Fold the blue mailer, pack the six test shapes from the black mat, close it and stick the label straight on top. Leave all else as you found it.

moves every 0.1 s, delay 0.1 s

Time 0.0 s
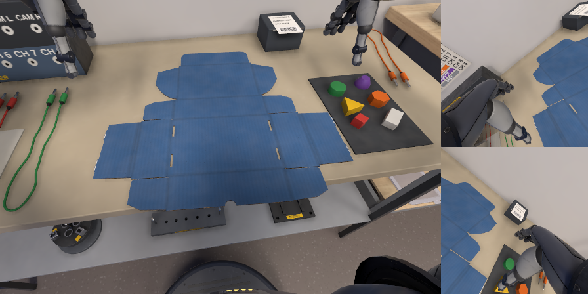C554 R562557361500600500484500599096t515488623i521606624m504606625r487607622l472604602e619554297 L440546337500600500516500401096t515512623i521394624m504394625r487393622l472396602e377527276

hold
R500498500 L500498500
R500495500e500495500 L500495500e500495500
R500490500e500489500 L500490500e500489500
R500485500e500484499 L500485499e500484500
R500480499e500480500 L500480499e500481500
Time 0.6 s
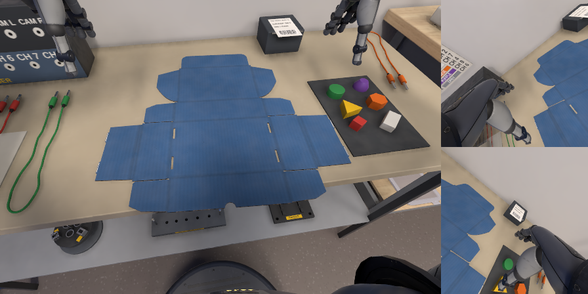C554 R562557361500600500484500599096t515488623i521606624m504606625r487607622l472604602e619554297 L440546337500600500516500401096t515512623i521394624m504394625r487393622l472396602e377527276

R500476499e499479501 L500476500e501478500
R500475500e498479502 L500475500e501478501
R500476500e499478501 L500477500e501478501
R500478500e500478500 L500478500e500478500
R500479500e500479500 L500478500e500478500
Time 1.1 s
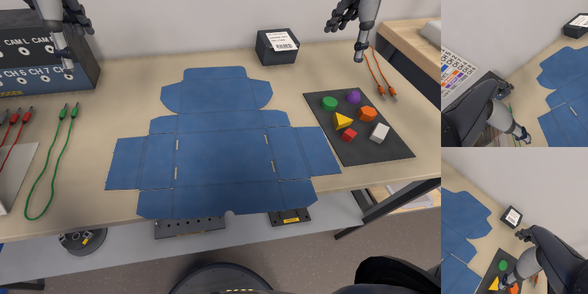C554 R562556361500600500484500599096t515488623i521606624m504606625r487607622l472604602e619553298 L440545337500600500516500401096t515512623i521394624m504394625r487393622l472396602e378526277

R500479500e500478500 L500478500e500478500
R500478500e500478500 L500479500e500479500
R500478500e500479500 L500479499e500479500
R500478500e500479500 L500478499e500479500
R500480499e501479499 L500480500e500479500
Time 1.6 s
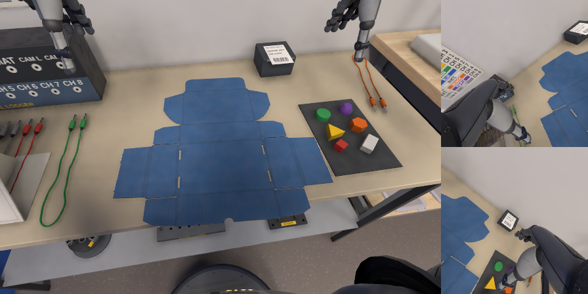C554 R562555361500600500484500599096t515488623i521606624m504606625r487607622l472604602e618553298 L440545337500600500516500401096t515512623i521394624m504394625r487393622l472396602e378526277

R500480499e501479499 L500480500e500479500
R500480500e500479500 L500479500e500479500
R500479500e500480500 L499479500e500479500
R500478500e500479500 L499478500e500479500
R500478500e500478500 L500478500e500479500
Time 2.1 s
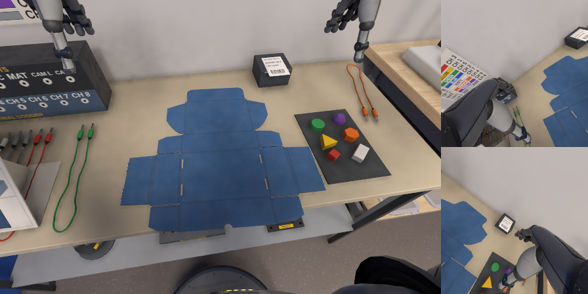C554 R562556361500600500484500599096t515488623i521606624m504606625r487607622l472604602e619553298 L440545337500600500516500401096t515512623i521394624m504394625r487393622l472396602e378526277

R500479500e500479500 L500479500e500479500
R500480500e500479500 L500480500e500479500
R500480500e500479500 L500480500e500479500
R500480500e501480499 L500481499e500480500
R500483499e501481498 L500483499e499481499
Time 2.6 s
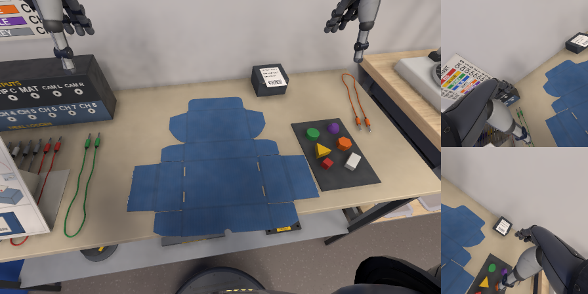C554 R562556361500600500484500599096t515488623i521606624m504606625r487607622l472604602e619553298 L440545337500600500516500401096t515512623i521394624m504394625r487393622l472396602e378527277

R500488499e502484497 L500488500e499485499
R500493500e501491498 L500493500e499492500
hold
hold
hold
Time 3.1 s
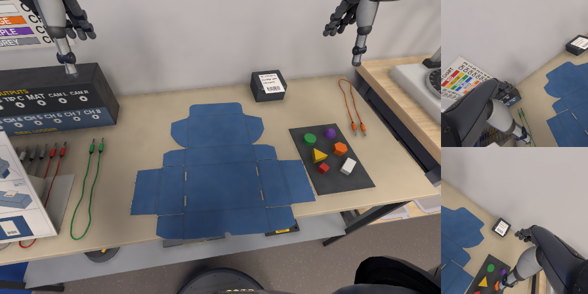C554 R562557361500600500484500599096t515488623i521606624m504606625r487607622l472604602e619554297 L440547337500600500516500401096t515512623i521394624m504394625r487393622l472396602e377527276

hold
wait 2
Li498500500m500512501r500507501l500501501
Li496500500m500543488r500533498l502518507
Li495500500m501559464r502562474l505549500
Lm502546454r502556453l507563475
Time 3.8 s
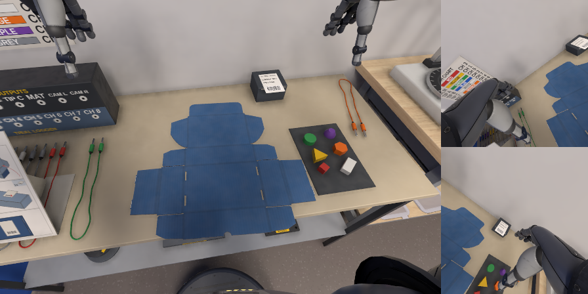C554 R562557361500600500484500599096t515488623i521606624m504606625r487607622l472604602e619554297 L440547337500600500516500401088t515512623i518395624m504422621r487414622l473405607e377527276

Li498500500m502522464r503533451l505546452
Lm501505484r502508471l504518460
Lm501502493l500501479
R500500500 Lm500500495l501500496
Rm500499500 Lr500499496l500499496
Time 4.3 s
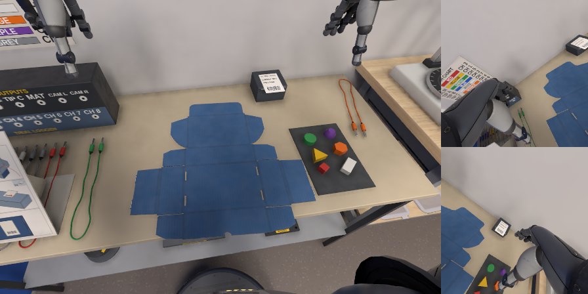C554 R562557361500600500484500599096t515488623i521606624m504606625r487607622l472604602e619554297 L440547337500600500516500401071t515512623i516395624m506456577r490460570l479462562e377527277

Ri498500500m500488501r500494501l500499500
Ri496500500m500457488r500467498l502482507 Ll500500499
Ri495500500m502442464r502438474l505451500 Ll500500499
Ri496500500m502454454r502443453l507437475
Rm502478464r503467451l505454453
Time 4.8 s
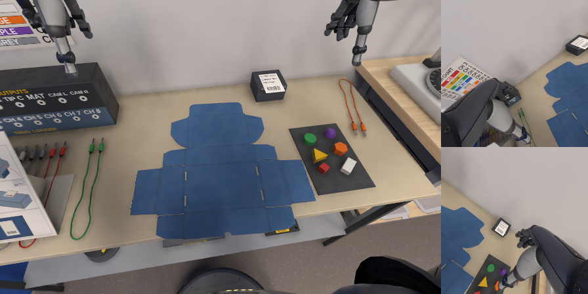C554 R562557361500600500484500599077t515488623i517605624m504555604r487558610l474571608e619554297 L440547337500600500516500401072t515512623i516395624m506456574r490459567l479461560e377527277

Rl503482460
Rm500498493r500499490l500499479
Rm500500495l501500496 Ll500500501
R498506499500497500500t500507501i500488501r500501496l501500496 L502508501500503500500t500493502i500507502
R493520499500491500500t500512501i500483499 L505523503500510500500t500488501i500511501
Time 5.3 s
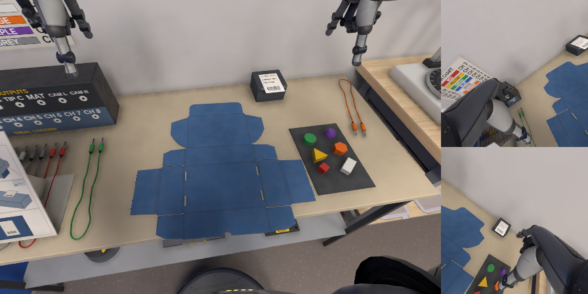C554 R562558361500600500484500599071t515488623i515605624m506544575r490540570l479538562e619554297 L440547337500600500515500401072t515512623i516395624m506456574r490459567l478461559e377528277

R489531499500486500500t500512501i500484497l500501498 L507535506500516500500t500489501i500511501
R488535499500484500500t500511498i500487487 L508539507500518500500t500490499i500512495
R489535498500484500500t500511492i500495492 L508539506500517500500t500491495i500512488
R489534498500484500500t500511488i500497493 L509538506500517499500t500489489i500508492e494520496
R489534498500485501500t500504494i500499497 L508538506501518499500t499494493i499504492e496518496
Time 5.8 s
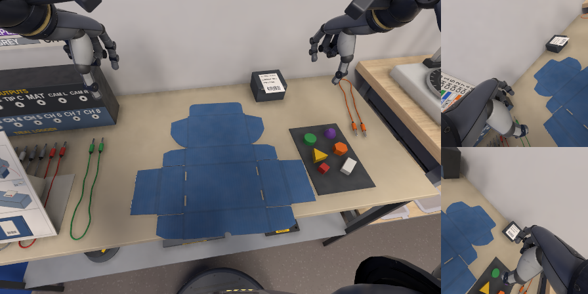C554 R556575361501600500458500591041t515507620i516582615m506544574r490540567l479539560e622560292 L445566340500600499485499401043t515495622i516416618m506456574r490459567l478461560e374540275

R489534498500485501500t500503493 L508538506501518500500t499498494i499502496
R488533499500484500500t500504499i500495498r500500499l500500499 L508539506500517500500t500498498i500502499r500500499
R488534499500484500500t500502496i500500499l501500500 L508539506500517499500t501491497i501508499m500500498r500500498l501500498
R488535499500485500500 L508539506500517499500t500497498i500501499m500501500r500500499l501500500
R489534498500485500500 L508538506500517500500t500494500i500506498m500500498r500500498l500500498
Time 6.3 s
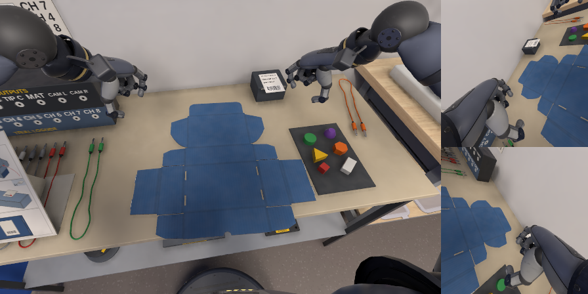C554 R549593360501600500433501574033t516513612i516579612m506544574r490540566l479539559e622566290 L449587343500600500453500412031t515485614i516422613m506456573r490459565l479461559e373551275

R489533498500484501500 L509538506501517500500t500491499i501509497m500500497r500500497l500500497
R489534498500484501500e496510502 L509539506501517499500t500503498i500497500m500500501r500500501l500500501
R489534498500485500500 L508539506500518499500l500500502
R489534499501485500500 L508538507500518500500i499491501r500500502l500500502e508515508
R488534499500484500500 L509538506500517500500r500500501e510514510
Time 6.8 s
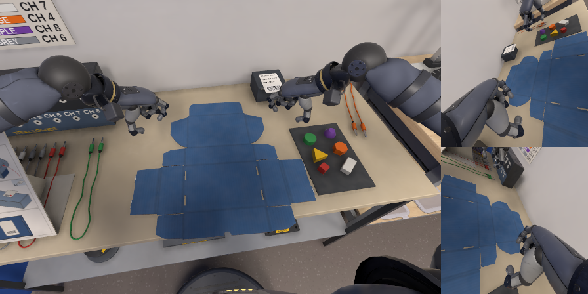C554 R543612359500600500414500551035t515513611i516581612m506544574r490540566l479539560e619573292 L454609347500600500427500432032t515486612i515421612m506457574r490460566l479461559e376561279

R488534498500485500500 L509538506500517500500
R489534498500485500500 L508539506500517500500
R489534498500484500500 L508538506501518500500
R489534499500484500500 L508538506501518500500
R488534498500485500500 L508538506501517500500
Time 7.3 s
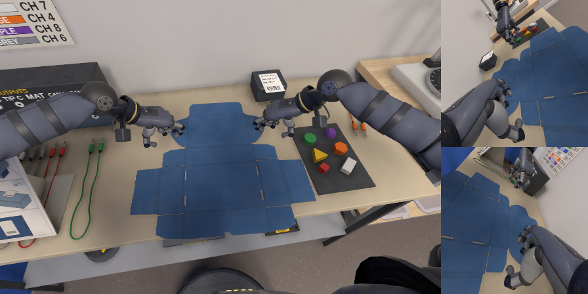C554 R537631358500600500403500524035t515513611i516581612m506544574r490540566l479539560e611582296 L459630350500600500408500460035t515488611i515419612m506457574r490460566l478461559e385572285

R490527498500488500500 L507531505500514500500
R496513499501494500500 L504515502500507500500
L501503500
L500499499501500500500
R500499500500500500500
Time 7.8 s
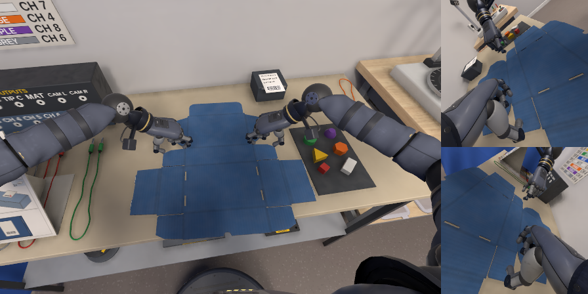C554 R534640358500600500400500510035t515513611i516581612m506544574r490540566l479539560e608586298 L461640352500600500403500475035t515488611i515419612m506457574r490460566l478461559e389577288

hold
hold
hold
R498503499t500498503i500504505 L502502500t500502503i500496505
R497507500t500493510i499512514 L504506501t500506510i500488513
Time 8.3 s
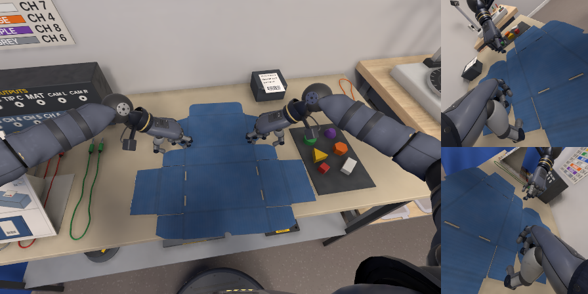C554 R534640358500600500400500510035t515513611i516581612m506544574r490540566l479539560e607586298 L461640352500600500403500475035t515488611i515419612m506457574r490460566l478461559e390577288

R496509501t499489513 L506508501t499511512
R496508501 L506508502t499508509
R497508500t502494504i500501501 L505508502t502505504i500499502e505501504
R498508500 L504508501t503502501
R498507500t502498500 L503507500t503502500
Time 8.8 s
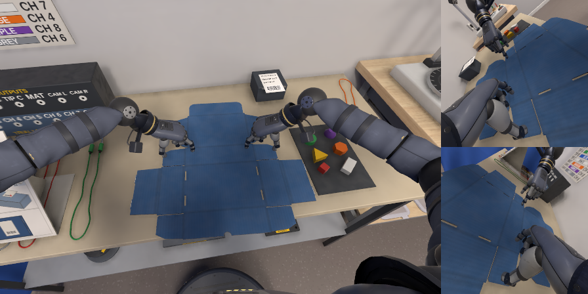C554 R532645358500600500400500510052t516501624i514593625m506544574r490540566l479539560e605589298 L464645353500600500403500475051t516498624i515406625m506457574r490460566l478461559e393579289

R499507500t498499500 L501508500t499502500
R499508500 L500508500t498501500
R499507500 L500508500
R500504500 L500505500
hold
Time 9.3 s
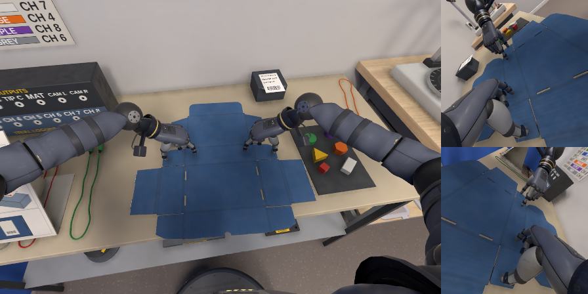C554 R531649358500600500400500510054t515500624i515593625m506544574r490540566l479539560e604590298 L465649353500600500403500475053t515500624i515407626m506457574r490460566l478461559e394581289

Ri501500500
hold
R500502501 L499501501
R496502506 L495501506i501499499
R492502511500499500500 L491501511500499500500
R490502515500498500500 L489501514500498500500
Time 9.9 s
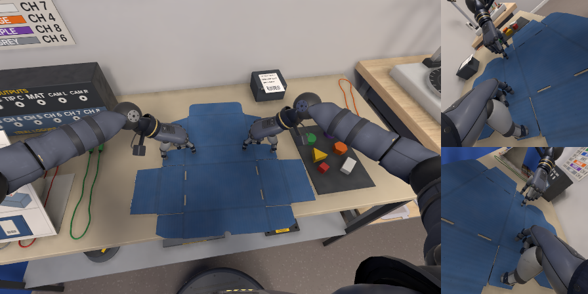C554 R530649361500600500400500509055t515499624i516593625m506544574r490540566l479539560e602591301 L463649356500600500403500474053t515500624i515406625m506457574r490460566l478461559e394581290

R490502517i500501501 L489501516
R491502517500498500500 L490501517500498500500t499500500
R492502518i499500501 L491501517500498500500i499501501
R492502520500498499500t500502501i499500500 L491501518500498500500
R491502520t499507501i499496500 L491501519500498500500
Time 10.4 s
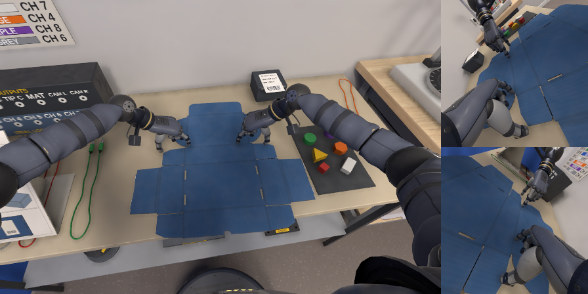C554 R525649370499600500400499506055t515499624i516595626m506544574r490540566l479539560e592592307 L457649364501600500404501471054t515500624i515405625m506457574r490460566l478461559e398582293

R491502521500498499500t500515501i500488501m500500497r500500497l500500498 L490501520500497500500
R492502521t500523499i500479500l500500497 L491501518
R493502521501499499500t500495499i499502499m500500501r500500501l500500501 L494501512500499501500
R493503519501498499500t499489499i499508498r500500502l500500502
R496503512t499481499i499516498l500500502 L500501501
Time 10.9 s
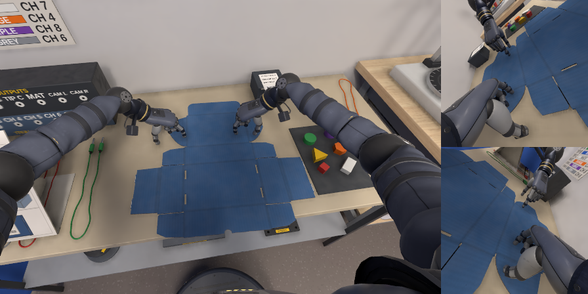C554 R521648381499600500400499502044t516507625i515588626m506544574r490540566l479539559e581590315 L454649371501600500405501468054t515500624i515406626m506457574r490460566l478461559e403582296

Rt498487499
R501502501500500500500t498491498i500501500 Li500501500
Rt499497499
Rt500503500i500498501 Li500502500
R500499499t500507501i500493499e503496501 L499500499t500496500i500504500e498496500
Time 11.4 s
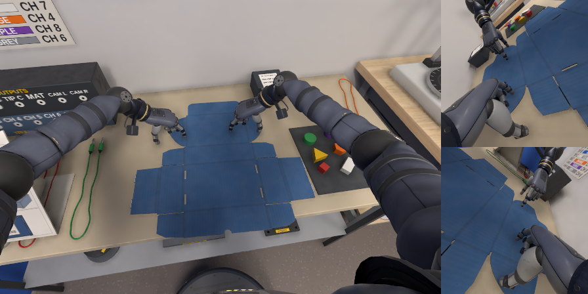C554 R520649381500600500400500502060t514495623i515596625m506544574r490540566l478539560e579590315 L454649371501600500405501468054t515500624i515406625m506457574r490460566l478461559e402582295

R504491493t501511498i500486487 L498491493t500492496i500511490e488492496
R509482486t501513491i500487486 L498483485500500500500t500488488i500512486e479490490
R513482475500501501500t501514485i501490485 L499482476501500499500t501488483i501511483e473492485
R515487466500501502500t501510485i501497492 L500487468501501498500t500493487i500502492e471493480
R518495459500501502500t500505491i501497496 L500494461500501498500t500496492i500503495e471498475
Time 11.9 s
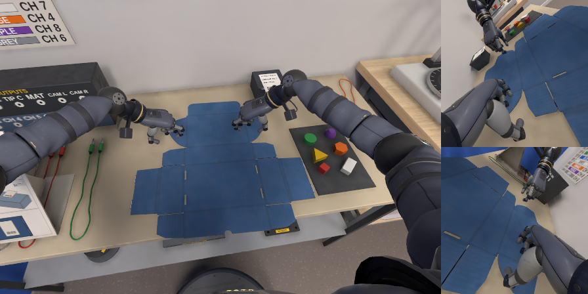C554 R525642371499600500400499503032t516514611i516578609m506544575r490540566l478539560e593588308 L453642361502600501405502469031t516485609i516422609m506457574r490460566l478461559e391577289

R519498456500502503500t499505498i500496500m500500499 L502498457500502497500t499495499i500505500m500500499r500500499e473500473
R519501454499502503500t500513498i502488497m500500497r500500497l501500498 L503500454500502497500t500499499i500502499m500499500r499500500e474499472
R519501453499501503500t500503499i500497499m500500499r500500499l501500500 L503501453500502497500t501493499i501506498m500500499r500500499l500500499
R520501453500501503500t501498499i500503500m500500501r500500501 L502501453t501501499i500498499m500500501r500500501l501500500
R520501453500501503500r500500502l500500501 L502502453500501498500
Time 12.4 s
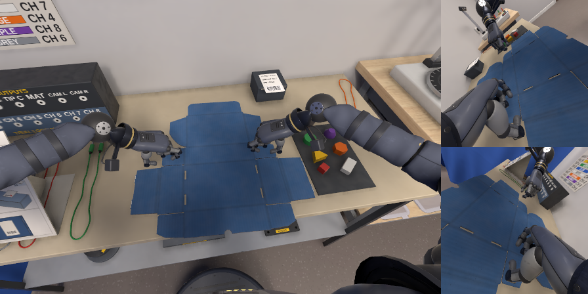C554 R536642346494600501400494506023t516521607i517573607m506544573r490540565l479539559e615585289 L455642336506600502404506471023t516480607i517426607m506456574r490460566l479461559e377577274

R518502453499501502500t500496500 L503502454500502497500l500500501
R517503455499501502500 L503503455500502498500
R515505456 L502506458500501499500e487495478
R512508457499501500500 L503509460
R508512459500501499500 L503512462499501501500
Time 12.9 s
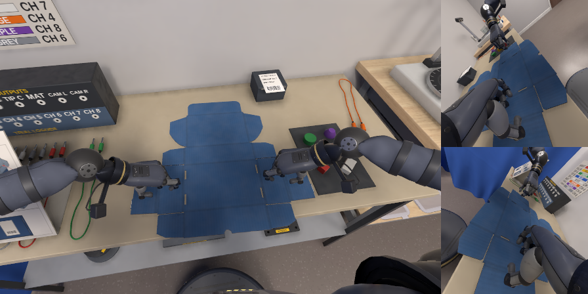C554 R544644321491600501401491508028t516517607i516577608m506544574r490540566l479539559e628572273 L456645312509600503404509473028t516483607i516423607m506457575r490460567l478461560e369575260

R505514464500500498500 L503513465499501502500
R502509478 L502508479
hold
hold
hold
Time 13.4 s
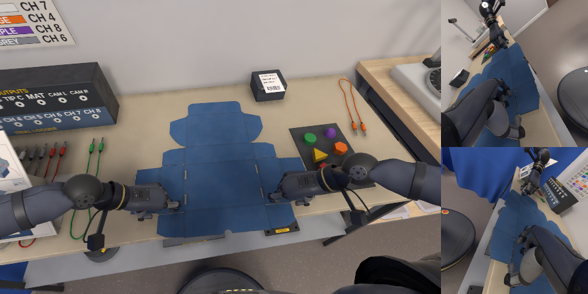C554 R546648311493600501401493508028t516517607i516577608m506544574r490540566l479539559e631568269 L457648303507600502404507474028t516483607i516423607m506457575r490460567l478461560e368576256

hold
hold
R500506500500500501500 L499506500500500499500
R500511502500500502500 L498511502501500498500
R500511502500500502500 L499511502
